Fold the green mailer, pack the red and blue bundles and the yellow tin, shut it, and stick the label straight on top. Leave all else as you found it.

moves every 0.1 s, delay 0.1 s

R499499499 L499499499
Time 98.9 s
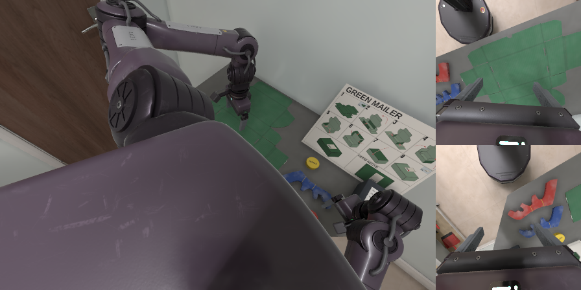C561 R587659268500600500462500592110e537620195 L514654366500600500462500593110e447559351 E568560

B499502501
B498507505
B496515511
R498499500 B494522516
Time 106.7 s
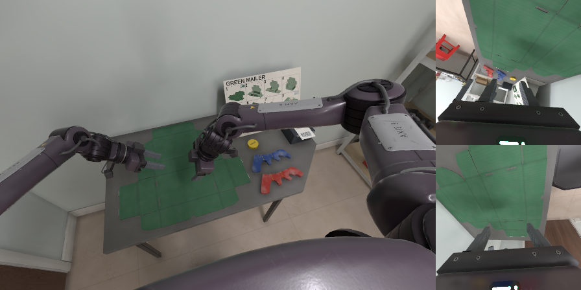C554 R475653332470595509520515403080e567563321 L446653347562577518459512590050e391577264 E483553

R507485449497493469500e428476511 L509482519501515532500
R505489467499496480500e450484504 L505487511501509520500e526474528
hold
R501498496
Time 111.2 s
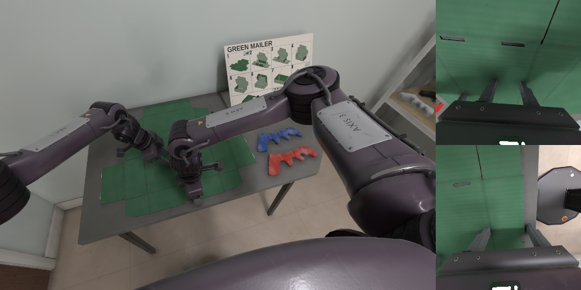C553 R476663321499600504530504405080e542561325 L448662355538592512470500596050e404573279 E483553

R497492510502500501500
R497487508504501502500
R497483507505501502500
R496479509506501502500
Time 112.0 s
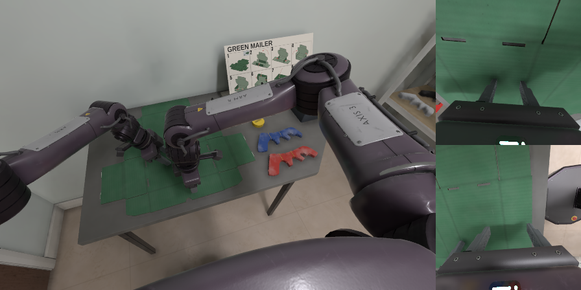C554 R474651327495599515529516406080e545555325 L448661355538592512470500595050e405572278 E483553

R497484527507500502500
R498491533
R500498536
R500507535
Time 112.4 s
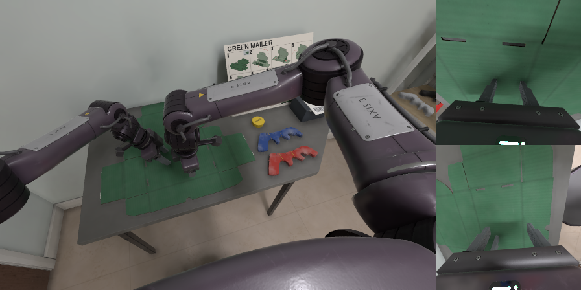C554 R472644341492597524529525408080e546550325 L448661355538592512470500595050e404572278 E483553

R500515531
R498521523
R497523516
R498520509
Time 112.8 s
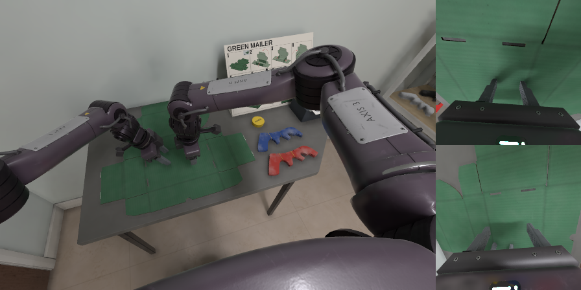C554 R472651353493597524529525408080e543554325 L448661354538592512470500595050e404572278 E483553

R499514504
R500507501
hold
hold
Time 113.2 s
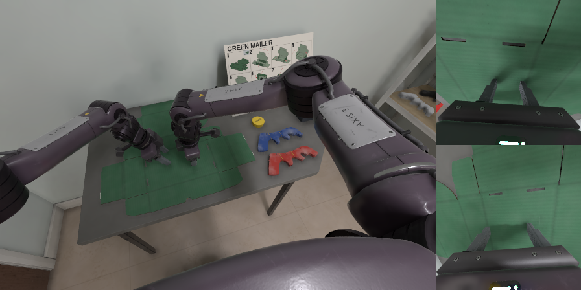C554 R471656355492597524529525408080e542557324 L448661354538592512470500595050e404572278 E483553

R504500478497500499500
R507500456493499498500
R509500448491499497500
R509501448491499497500
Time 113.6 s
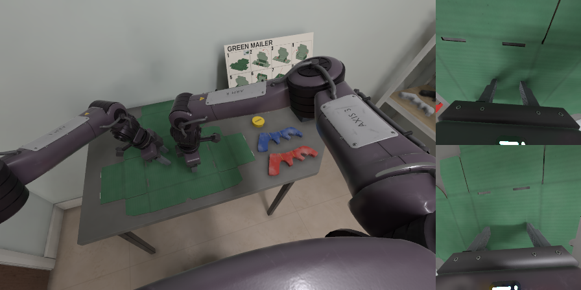C554 R473656342494598518530519406080e544558325 L448661354538592512470500595050e404572278 E483553

R508501449491499497500
R508502453492500497500e500502500
R505509471495500498500
R502516491
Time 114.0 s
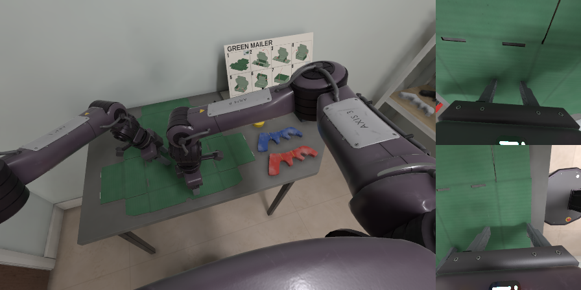C554 R476656323498600507531507405080e545559325 L447661355538592512470500595050e404572278 E483553

R500516500
R499510503499500500500
R497504509
R496502514
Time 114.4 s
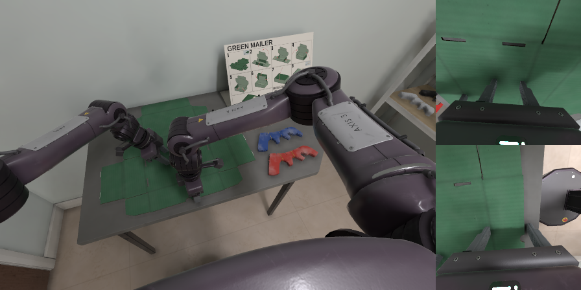C554 R476662321499600504532504405081e543562324 L447661355538592512470500595050e404572278 E483553

R497501512
R498501511
hold
hold
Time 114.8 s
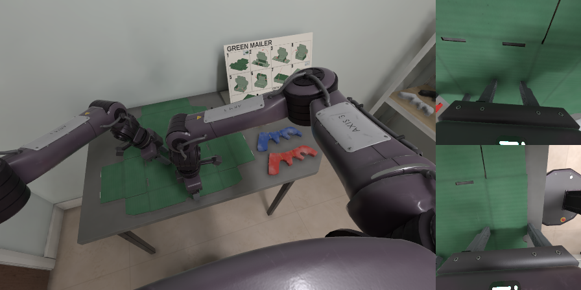C553 R475662323499600502532503405082e542562325 L447661355538592513470499595049e405572279 E483553

R498497510503501501500
R498492510
R498487510504501502500
R497483510506501502500
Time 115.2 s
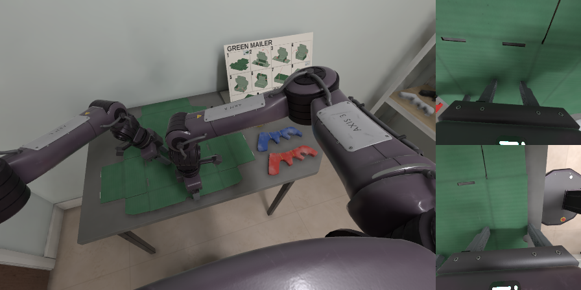C553 R476660323499600503531504405083e543561325 L447661355538592512470499595049e405572279 E483553

R496478513508500503500
R495475516509500503500
R494474522510501504500
R492476527511501504500
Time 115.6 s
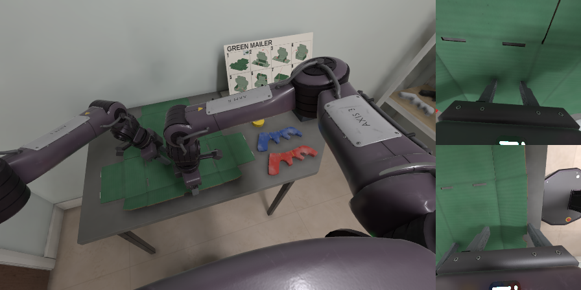C553 R475651326497599511532511406083e545557326 L447661355538592512470499595049e404572279 E483553

R492480533511501504500
R493486538510501503500e501488501
R497495541508501502500e501492501
R501505541
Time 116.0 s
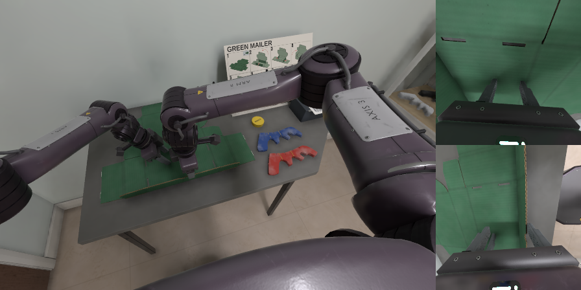C553 R471642337493598521530522407081e546552326 L447661355538592513470499595049e405572279 E483553

R506516540
R508524536
R505529526
R498524518
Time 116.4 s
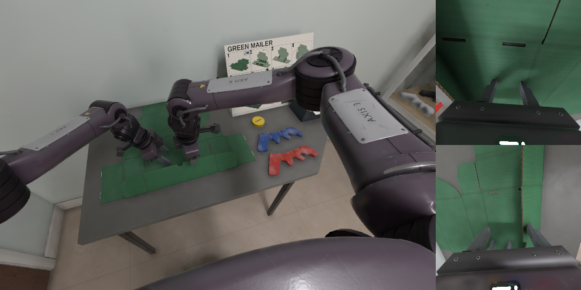C554 R471649352492597523530524408080e544554325 L447661355538592512470500595049e404572278 E483553

R499522510
R500523508
R501520507
R501518505
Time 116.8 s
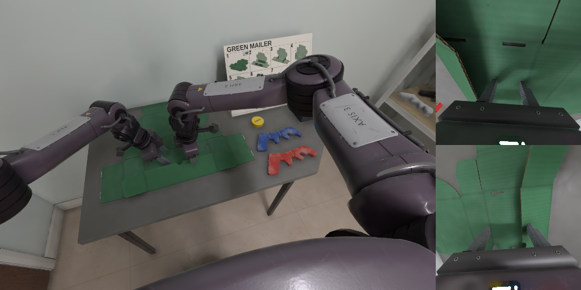C553 R470652356493597521530523407080e541556326 L447661356538592513470499595049e405572280 E483553

hold
hold
hold
hold
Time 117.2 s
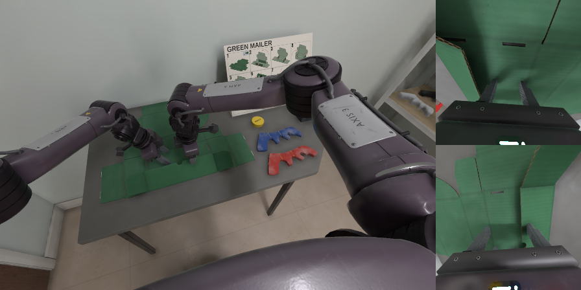C553 R470653356493597522530523407080e541557325 L447661355538592512470499595049e405572279 E483553

hold
hold
hold
hold
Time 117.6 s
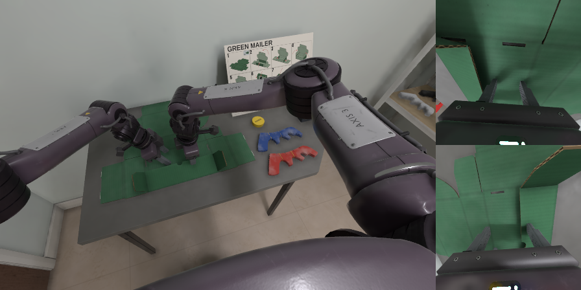C553 R470654356492597523530524408080e542557325 L448661355538592512470500595049e405572278 E483553

hold
hold
R503499497
R504491493
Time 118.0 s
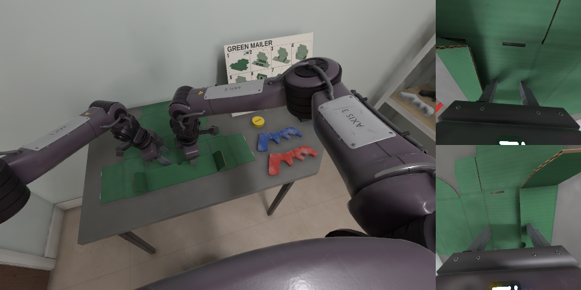C553 R471654355492597523530525408080e542557325 L448661355538592512470500595049e405572278 E483553

R506485486e510488502
R508482479
R510486475
R514492476
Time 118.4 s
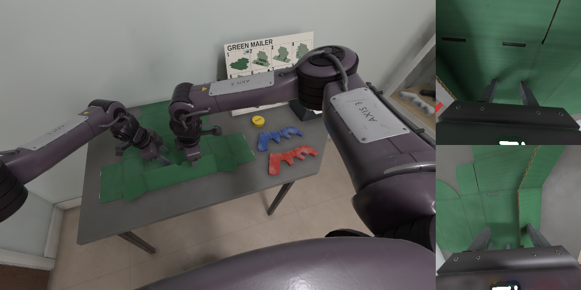C554 R474646347492597524530526408080e547552325 L448660354538592512470500595049e404572278 E483553

R526499480
R538505486
R549510495497500499500
R555512503494500498500e546500493
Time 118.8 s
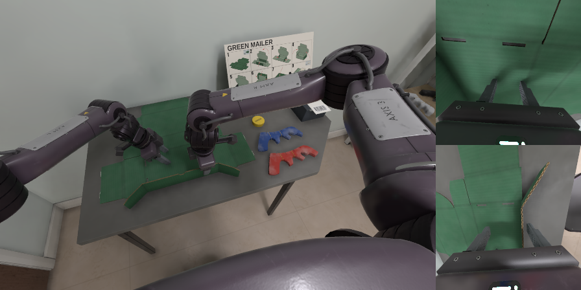C554 R489648341493597523530524408080e562552324 L448660355538592512470500595049e404572278 E483553

R555513508490500497500e539498491
R547513513488498496500
R520512526487488495500
R491511537488477494500
